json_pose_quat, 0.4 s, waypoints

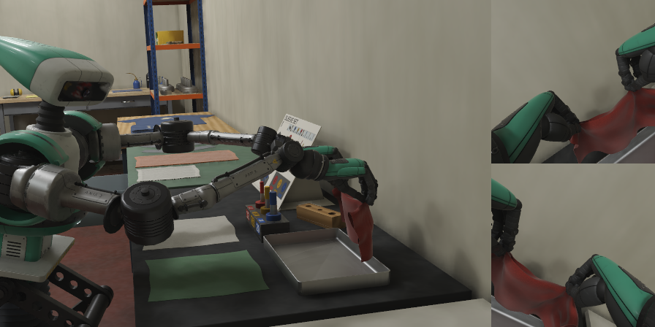R 803 -102 176, 48 16 -86, 86 13 50, 0, tips 17 43 123, 21 50 126, 6 49 125, -13 47 121, -27 49 109. L 777 48 177, 51 -15 -85, -86 -3 -51, 0, tips 16 -39 125, 18 -53 126, 4 -49 126, -13 -47 121, -27 -49 109. Base. Camera 511 -1438 526, 2 98 -19, 100 -3 -5
{"right": {"position": [0.803, -0.102, 0.176], "rotation": [0.134, 0.622, 0.738, 0.224], "gripper": 0.000, "thumb": [0.017, 0.043, 0.123], "index": [0.021, 0.050, 0.126], "middle": [0.006, 0.049, 0.125], "ring": [-0.013, 0.047, 0.121], "little": [-0.027, 0.049, 0.109]}, "left": {"position": [0.777, 0.048, 0.177], "rotation": [0.134, -0.675, 0.684, -0.242], "gripper": 0.000, "thumb": [0.016, -0.039, 0.125], "index": [0.018, -0.053, 0.126], "middle": [0.004, -0.049, 0.126], "ring": [-0.013, -0.047, 0.121], "little": [-0.027, -0.049, 0.109]}, "base": [0.000, 0.000, 0.000]}

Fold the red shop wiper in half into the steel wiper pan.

{"right": {"position": [0.811, -0.101, 0.180], "rotation": [0.137, 0.621, 0.737, 0.229], "thumb": [0.021, 0.076, 0.103], "index": [0.019, 0.028, 0.114], "middle": [0.005, 0.039, 0.119], "ring": [-0.013, 0.048, 0.121], "little": [-0.028, 0.050, 0.109]}, "left": {"position": [0.785, 0.050, 0.182], "rotation": [0.139, -0.673, 0.682, -0.249], "thumb": [0.017, -0.062, 0.116], "index": [0.019, -0.037, 0.120], "middle": [0.004, -0.042, 0.122], "little": [-0.027, -0.048, 0.109]}}
